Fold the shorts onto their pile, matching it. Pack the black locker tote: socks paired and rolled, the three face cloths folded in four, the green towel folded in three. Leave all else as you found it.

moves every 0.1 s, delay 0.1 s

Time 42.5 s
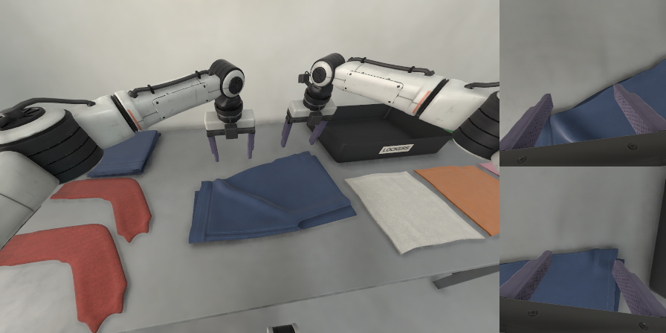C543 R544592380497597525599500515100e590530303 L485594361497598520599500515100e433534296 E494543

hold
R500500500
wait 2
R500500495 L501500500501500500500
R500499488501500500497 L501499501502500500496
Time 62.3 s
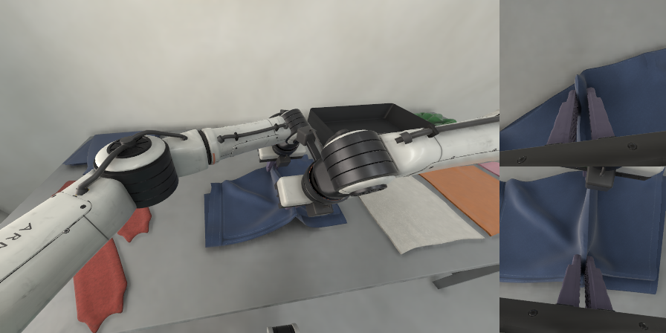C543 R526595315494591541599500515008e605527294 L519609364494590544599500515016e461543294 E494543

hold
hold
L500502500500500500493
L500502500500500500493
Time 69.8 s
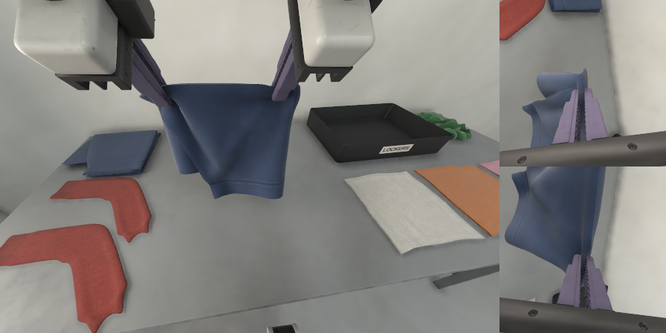C543 R512529329490576564493435576007e591500292 L462529324491577564493436576007e397497268 E494543

hold
hold
hold
hold
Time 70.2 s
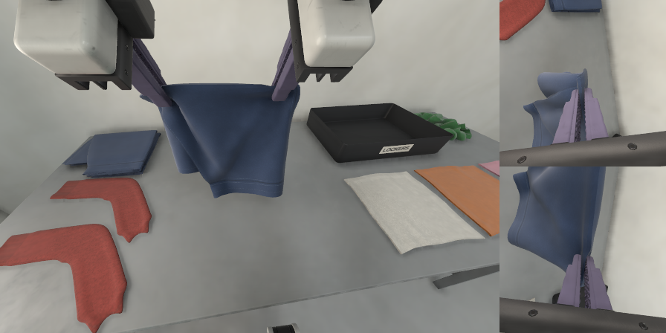C543 R512529329490576564493435576007e591500292 L462529324491577563493436576007e397497268 E494543

hold
hold
hold
hold
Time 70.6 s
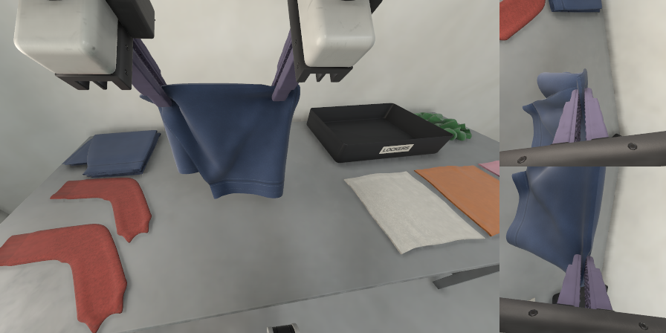C543 R512529329490576564493435576007e591500292 L462529324490577563493436576007e397497268 E494543

hold
B499500501
B499500505
R501500500 B500500512
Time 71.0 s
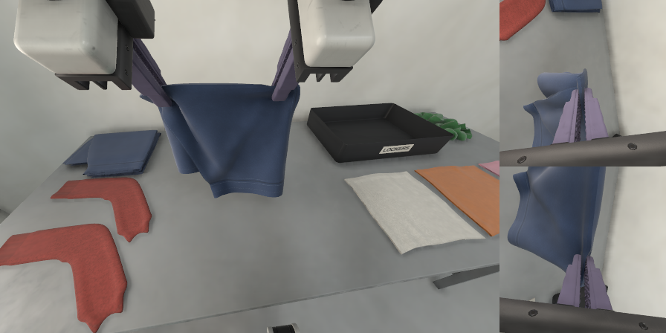C543 R512529329490576564493435576007e591500292 L462529324490577563493436576007e397497268 E494543

L499499500500500499500 B500500520
L499500500 B500500527
L499500499500500500500 B500500534
R501500500 B500500540
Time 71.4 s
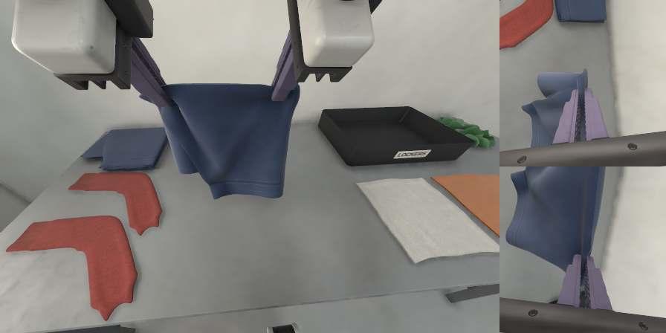C543 R512529329490576564493435576007e591500292 L462529323491577563493436577007e397498268 E494543

B500500546
R500500500 L499499500 B500500552
B500500558
B500500563
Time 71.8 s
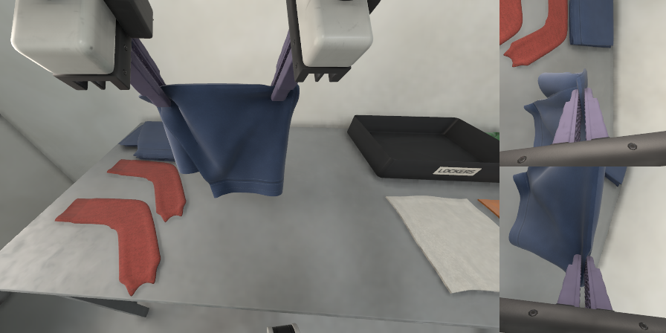C543 R512529329490576564493435576007e590500292 L462529323491577563493436577007e397498268 E494543

B500500567
R501500500500500500500 B500500570
B500500574
B500500577
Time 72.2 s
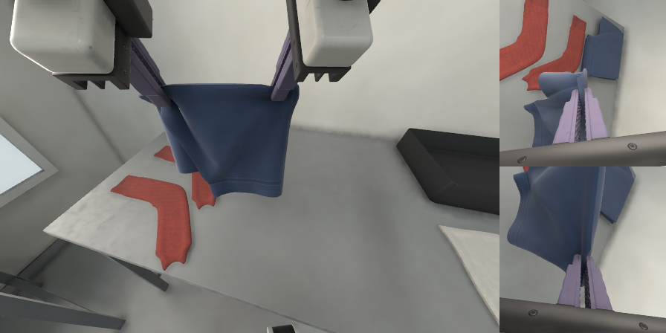C543 R512529329490576564492435576007e590500292 L462529323491577563493436577007e397498268 E494543

B500500579
L499500499500499500500 B500500581
B500500582
B500500582
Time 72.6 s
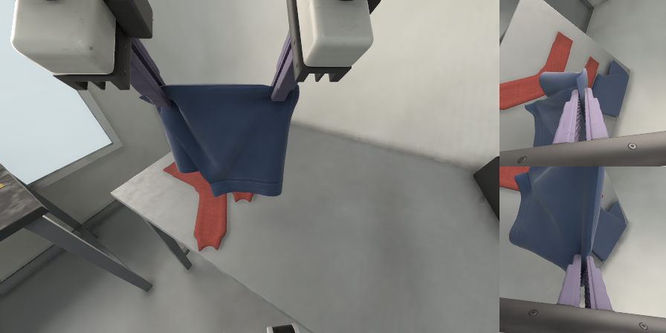C543 R512529329490576564493435576007e590500292 L462529323490577563493436577007e397498268 E494543

B500500581
B500500580
B500500579
B500500576
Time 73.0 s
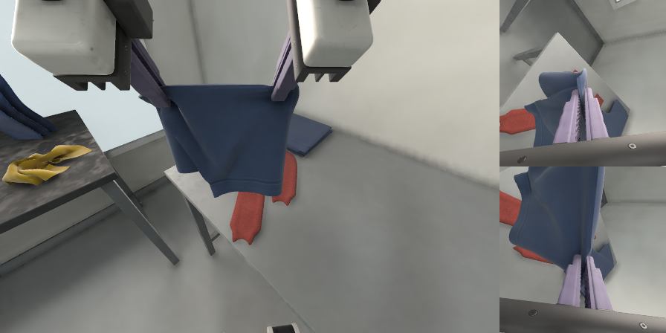C543 R512529329490576564493435576007e590500292 L462529323490577563493436576007e397498268 E494543

B500500573
L500499500 B500500570
B500500566
B500500561
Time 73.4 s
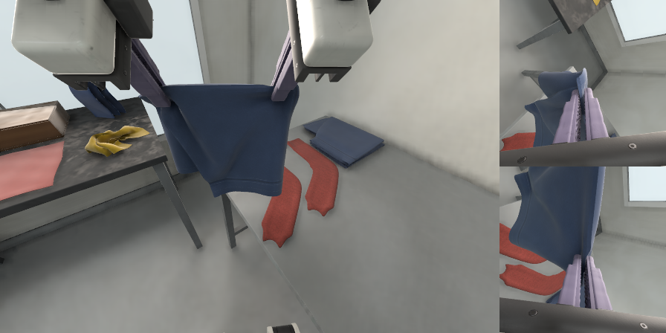C543 R512529329490576564493435576007e592500289 L462529323490577563493436577007e399498271 E494543

B500500556
B500500551
B500500545
L501499500 B500500538
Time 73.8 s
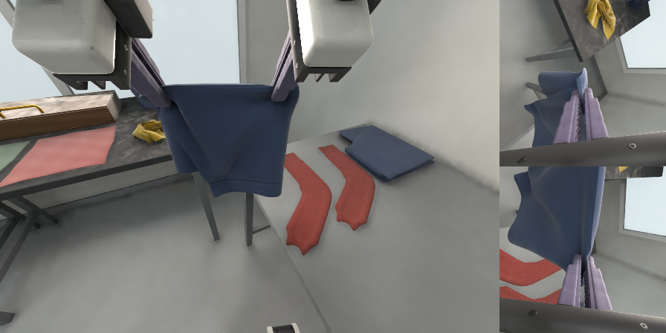C543 R512529329490576564493435576007e591500292 L462529323490577563493436577007e397498268 E494543

B500500532
R502500500 B500500525
B500500518
L501500500 B500500511
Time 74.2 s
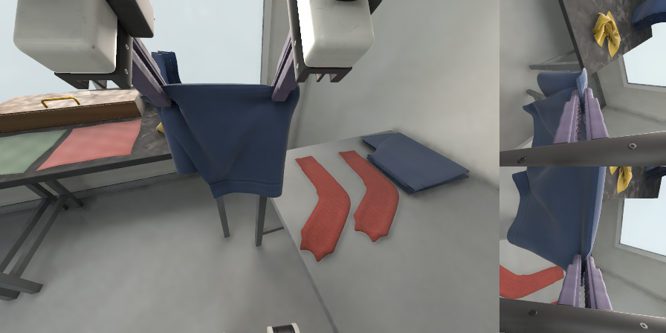C543 R512529329490576564493435576007e591500291 L462529324490577563493436577007e398497269 E494543

hold
hold
B502500499
B504500500
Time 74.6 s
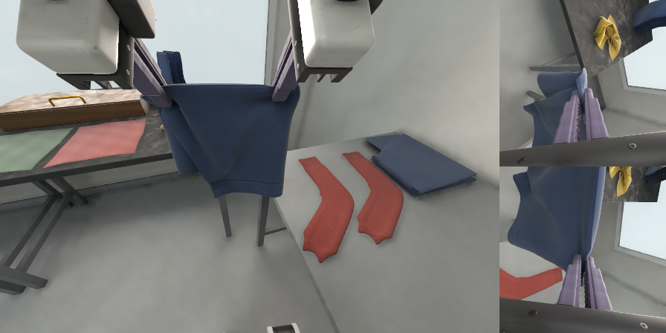C543 R513529329490576564493435576007e591500292 L462529324490577563493436576007e398497269 E494543

R501500500 B505500500
B505500500
R500499499500501499500 L500499499 B506500500
B507500500
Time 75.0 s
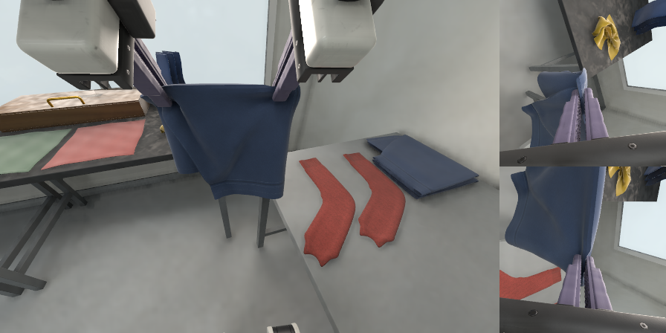C543 R513529329490576564493435576007e590500292 L462529324490577563493436577007e398497269 E494543

R500500501 B509500500
B509500500
B510500500
B510500500
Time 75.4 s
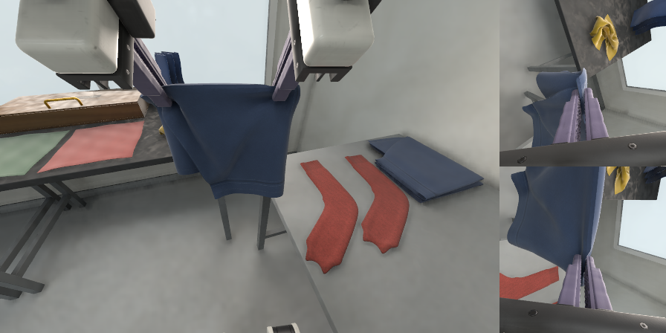C543 R513529329491576564493436576007e590500292 L462529324490577563493436577007e398497269 E494543

B510500500
B510500500
R501500499500500500500 B510500500
B510500500
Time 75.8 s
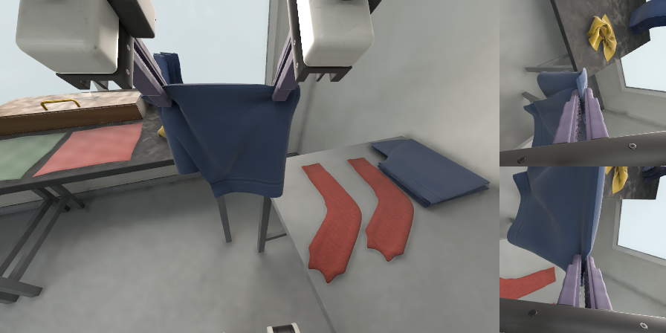C543 R513529329491576564493436576007e591500292 L462529324490577563493436577007e398497269 E494543

R500500500 B510500500
B509500500
B508500500
B508500500
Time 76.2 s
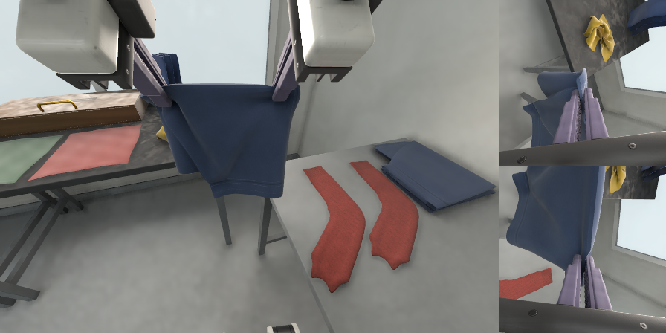C543 R513529329490577564493436576007e590500292 L462529324490577563493436577007e398497269 E494543

B507500500
B506500500
B505500500
B503500500
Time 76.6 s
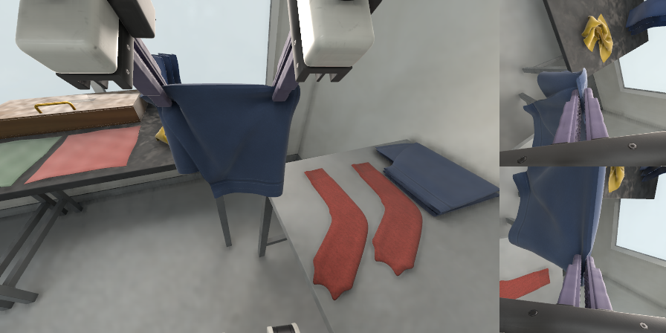C543 R513529329490577564493436576007e590500292 L462529324490577563493436577007e398497269 E494543

B502500500
hold
hold
hold
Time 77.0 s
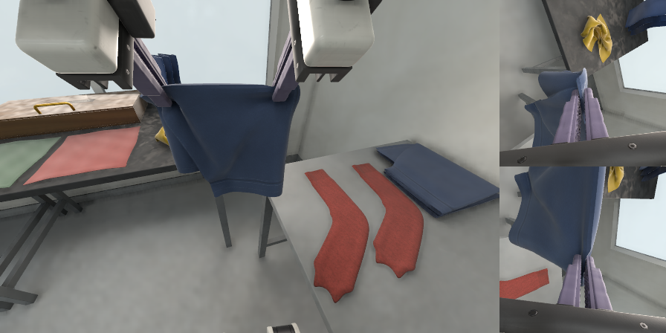C543 R513529329490577564493436576007e590500292 L462529324490577563493436577007e398497269 E494543

hold
hold
L500500500
hold
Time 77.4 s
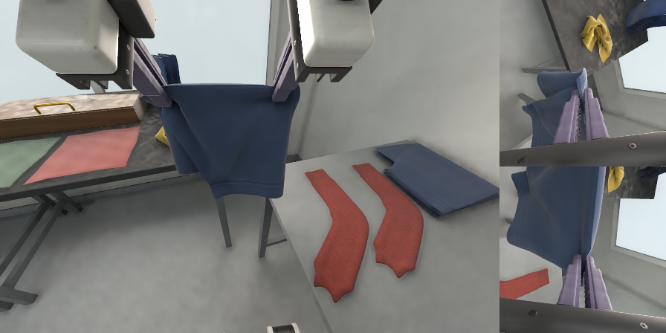C543 R513529329490577564493436576007e590500292 L462529324490577563493436577007e398497269 E494543

hold
hold
hold
hold
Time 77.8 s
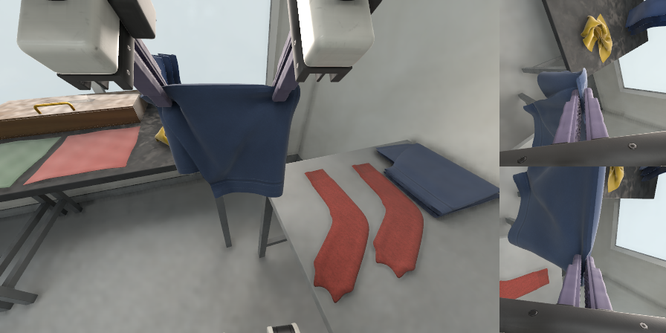C543 R513529329490577564493436576007e590500292 L462529324490577563493436577007e398497269 E494543

hold
hold
hold
hold
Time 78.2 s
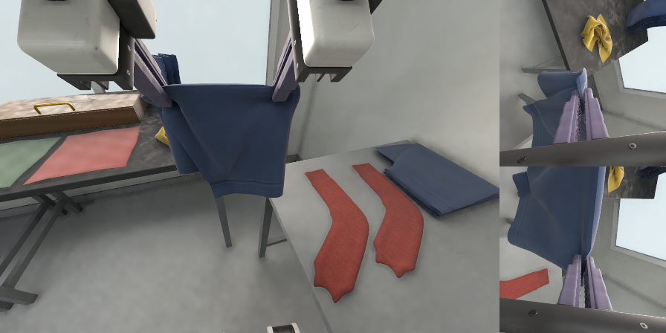C543 R513529329490577564493436576007e590500292 L462529324490577563493436577007e398497269 E494543

hold
hold
hold
hold
hold
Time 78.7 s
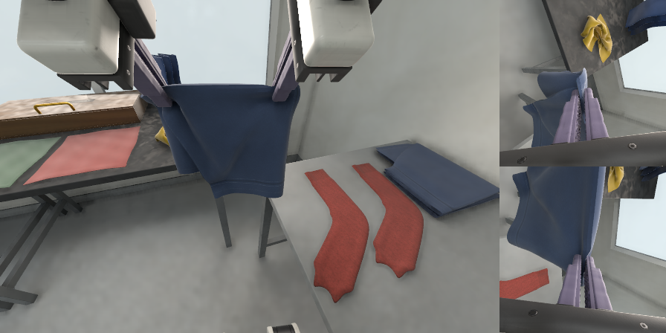C543 R513529329490577564493436576007e590500292 L462529324490577563493436577007e398497269 E494543

hold
E502500
E518496
E546489
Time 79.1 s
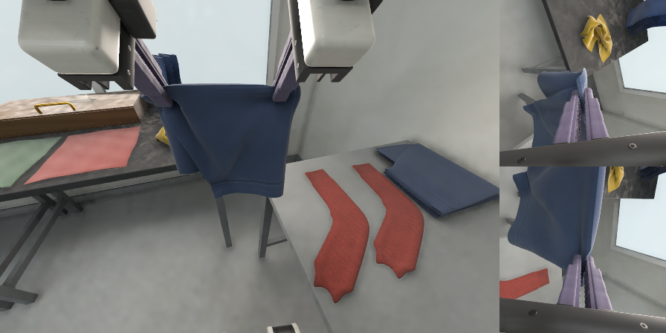C543 R514529329492577564495436576007e592500290 L464529324491577563494436577007e399497271 E495543

E580481
E608475
E624471
E624471
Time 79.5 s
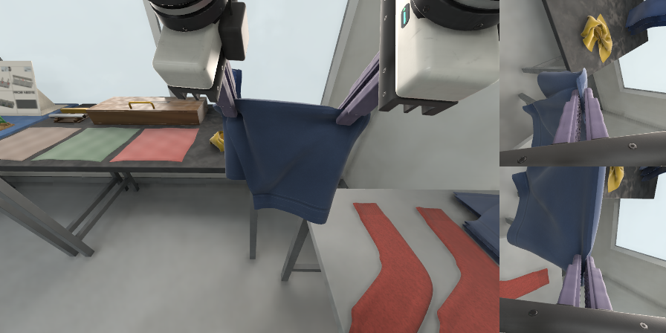C537 R553531314518577562526436572007e608502247 L505531330517577562525436573007e423499307 E519537

E609474
E579481
L500500500
hold
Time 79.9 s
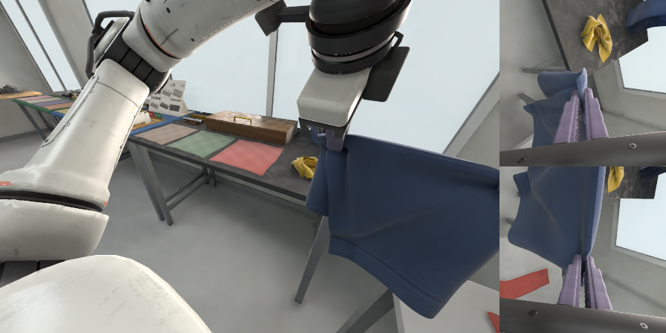C532 R581533287540577550551436557007e607504204 L543533320540577550551436557007e459501330 E542532

hold
hold
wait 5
E494502
E471509
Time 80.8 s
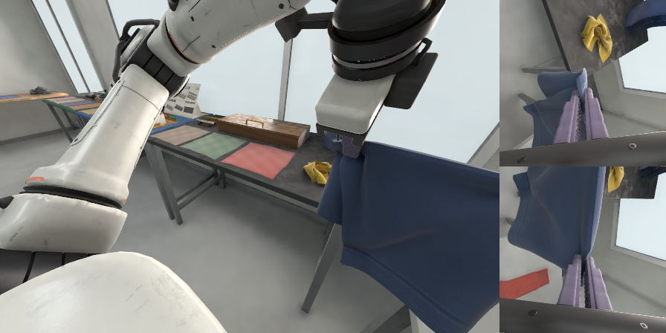C531 R583533285541577549553436556007e606504202 L545533319541577549553436556007e461502331 E543532

E438519
E408529
E391534
E392533
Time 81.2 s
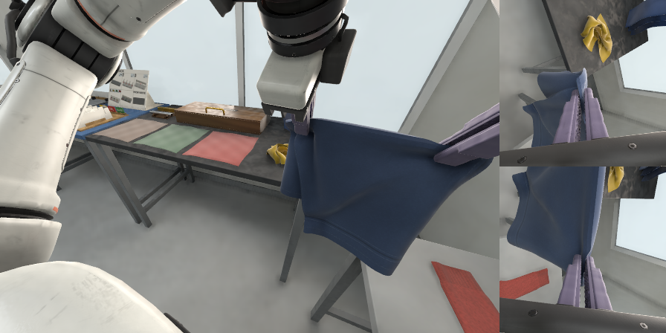C537 R559531310523577560531436570007e609502239 L512531329522577560531436570007e429499313 E523538

E413526
E447516
hold
hold
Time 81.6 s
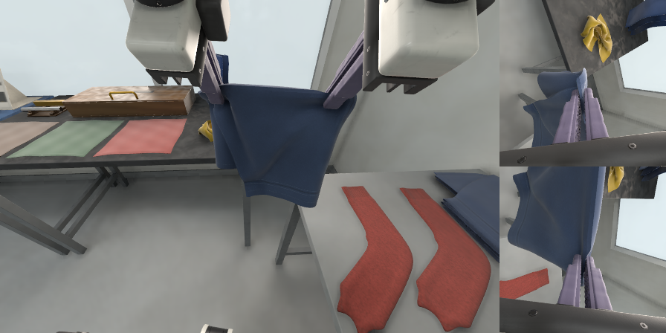C543 R533529324504577564509436576007e601500272 L482529329503577564509436576007e408498289 E506543

hold
hold
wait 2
B500500502
B500500513
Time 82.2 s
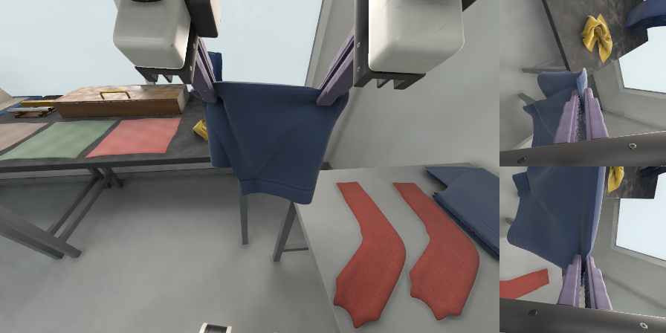C543 R532529325503577564508436576007e601500273 L482529329503577564508436576007e407497288 E506543

B500500530
R498500500 B500500545
L498499500 B500500550
B500500545
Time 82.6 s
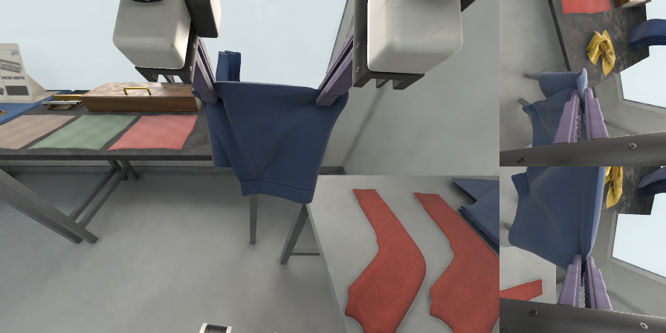C543 R532529325503577564508436576007e602500271 L481529329503577564508436576007e409497290 E506543

B500500531
L501500499 B501500513
R502499500 B508500501
L501500500 B521500498
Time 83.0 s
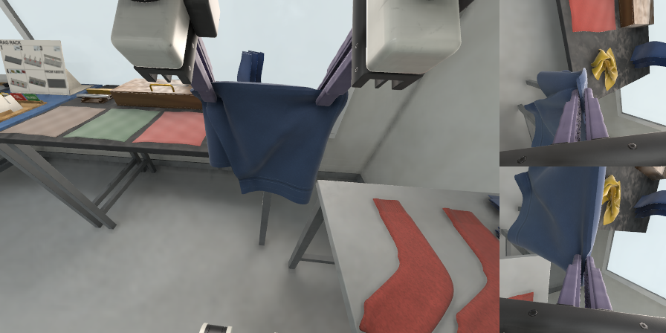C543 R532529325503576564508435576007e601500273 L481529329503577564508436576007e407498289 E506543

B535500499
B546500500
B554500501
B559500501
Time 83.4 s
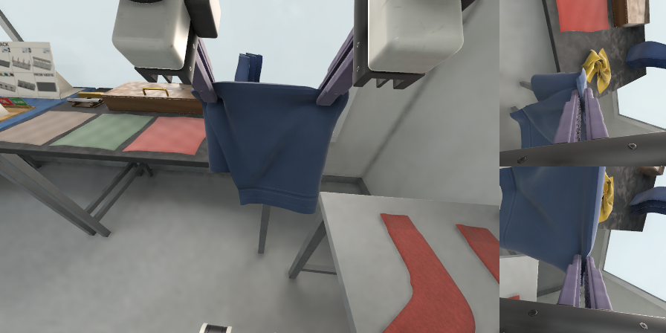C543 R532529325503576564508436576007e601500273 L481529329503577564508436576007e407498288 E506543

B560500500
B558500500
B552500500
B544500500
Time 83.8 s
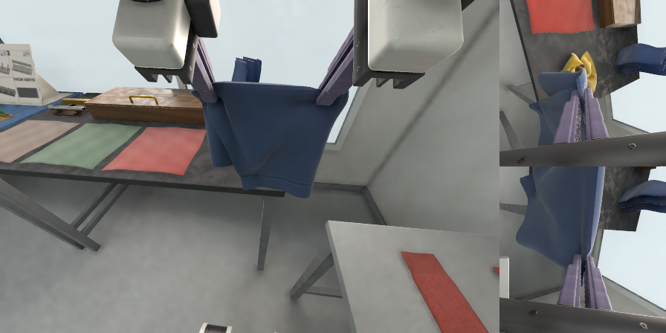C543 R532529325503577564508436576007e600500269 L481529329503577564508436577007e407497285 E506543

B533500500
R500499498 B520500500
B507500499
hold
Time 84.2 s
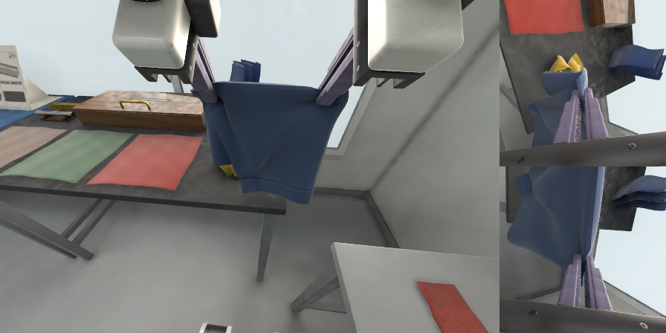C543 R532529325503577564508436576007e601500272 L481529329503577564508436577007e407497288 E506543

L500498498 B499500497
B500500494
B500500492
B501500490
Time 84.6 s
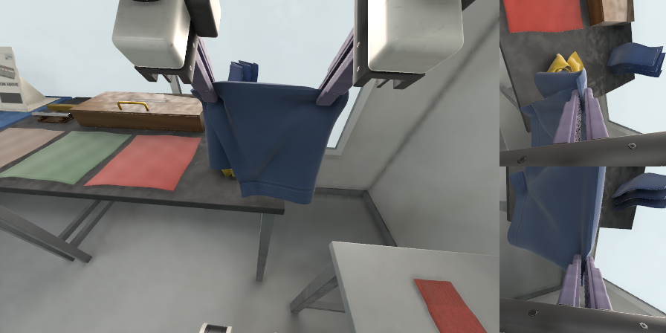C543 R532529325503577564508436576007e601500273 L481529329503577564508436577007e407497288 E506543

B501500488
B500500487
B500500486
B500500485
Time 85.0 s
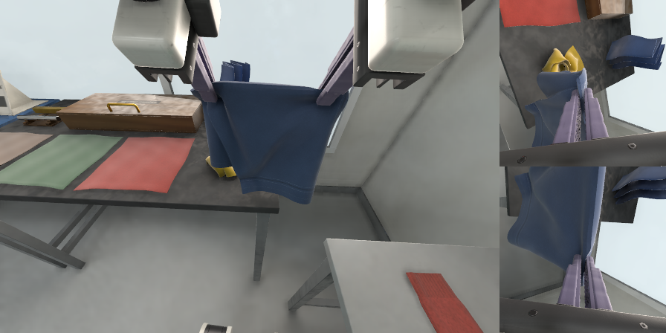C543 R532529325503577564508436576007e601500273 L482529329503577564508436576007e407497288 E506543

B500500484
B500500483
B500500483
B500500484
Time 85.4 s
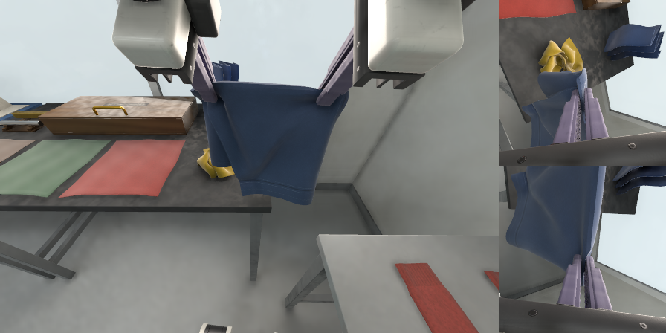C543 R532529325503577564508436576007e601500273 L481529329503577564508436576007e407497288 E506543

B500500484
B500500485
B500500486
B500500488
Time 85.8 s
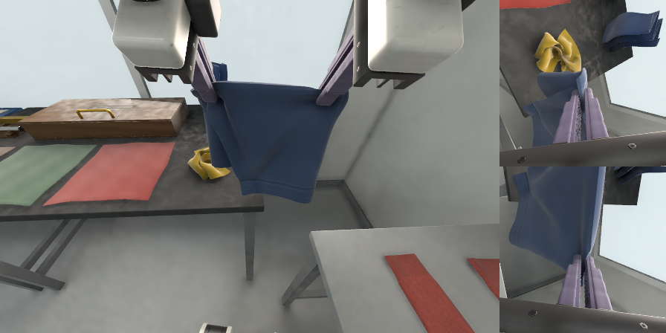C543 R532529325503577564508436576007e600500273 L481529329503577564508436576007e407497288 E506543

B500500490
B500500491
B500500493
B500500496
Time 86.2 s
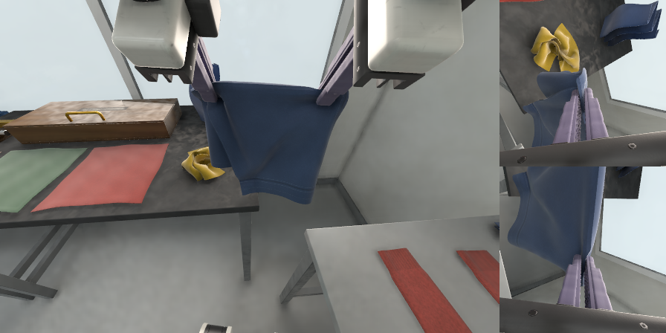C543 R532529325503577564508436576007e601500273 L481529329503577564508436576007e407497288 E506543

B500500498
hold
hold
hold
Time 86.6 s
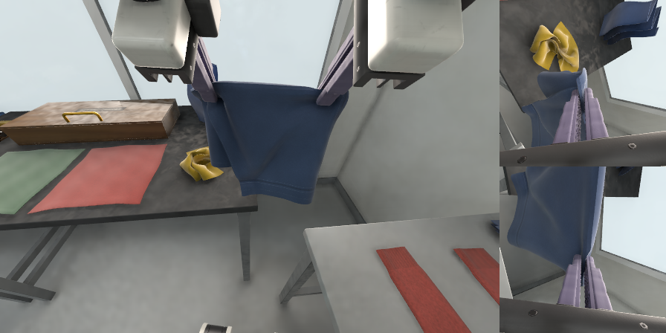C543 R532529325503577564508436576007e601500273 L482529329503577564508436576007e407497288 E506543

hold
hold
hold
hold
